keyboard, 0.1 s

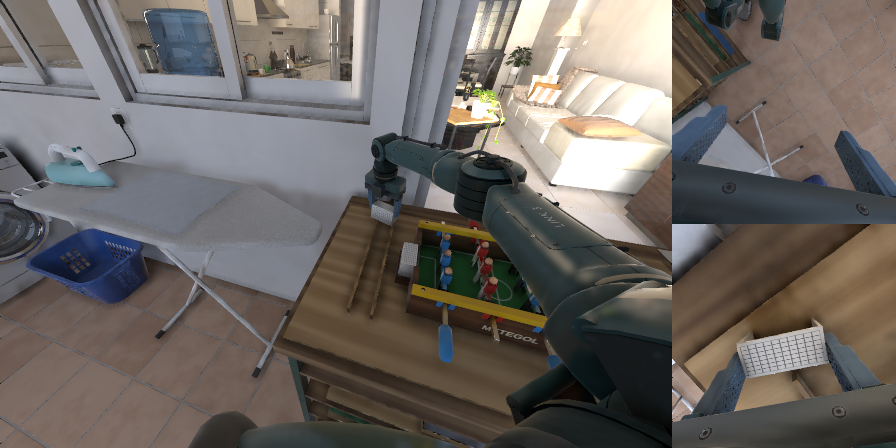R 151 430 632, 11 99 12, 76 0 -65, 76. L -304 90 47, 0 100 0, -93 0 -38, 110. Base. Head -22 38. Camera 484, 0 61 79, 100 0 0

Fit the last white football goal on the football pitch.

R> r6 x5
